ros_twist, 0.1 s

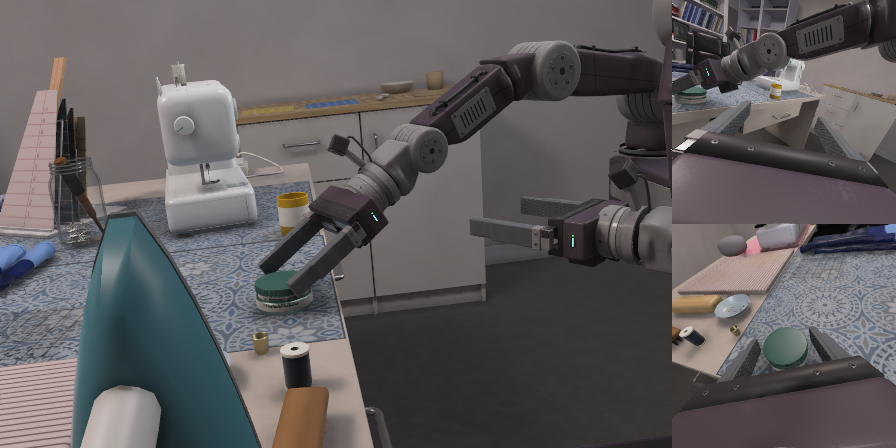R 740 124 43, 79 36 -50, 42 -91 0, 84. L 431 92 79, 62 -79 0, -79 -62 0, 110. Camera 710 959 333, -5 -96 -26, -99 8 -10

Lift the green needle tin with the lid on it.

right_twist: {linear: {x: 0.001, y: 0.002, z: -0.058}, angular: {x: -0.06, y: 0.16, z: 0.00}}
right_gripper: {position: 0.084}
left_twist: {linear: {x: 0.000, y: 0.000, z: 0.000}, angular: {x: 0.00, y: 0.00, z: 0.00}}
left_gripper: {position: 0.110}
